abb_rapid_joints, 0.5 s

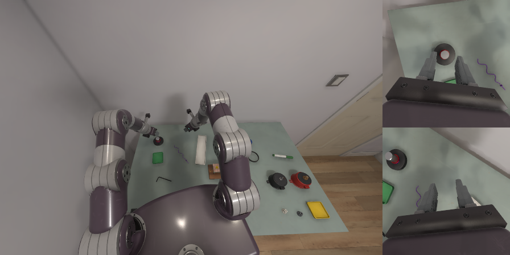R joints 5 46 21 88 -82 -16 -127, 584 -168 134, 46 24 -85, 48 -88 0, 42. L joints -7 64 -5 89 51 14 105, 611 77 131, 37 -24 -90, -55 -83 -1, 42. Torso joints 795. Base. Camera 17 -22 865, 60 -18 -78, -29 -96 0
T_ROB_R: MoveAbsJ [4.5,46.3,20.9,87.9,-82.4,-16.4,-127.0], vmax, fine, tool0;
T_ROB_R: g_MoveTo 42.0;
T_ROB_L: MoveAbsJ [-7.2,63.7,-5.5,89.3,51.3,14.0,105.4], vmax, fine, tool0;
T_ROB_L: g_MoveTo 41.9;
Set_torso [795.0];
Set_base [0.0,0.0,0.0];

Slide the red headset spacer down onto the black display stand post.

T_ROB_R: MoveAbsJ [4.5,46.4,20.8,87.8,-82.4,-16.3,-126.9], vmax, fine, tool0;
T_ROB_L: MoveAbsJ [-5.6,53.2,-5.7,98.5,46.9,15.9,108.5], vmax, fine, tool0;
Set_base [0.1,0.0,0.0];
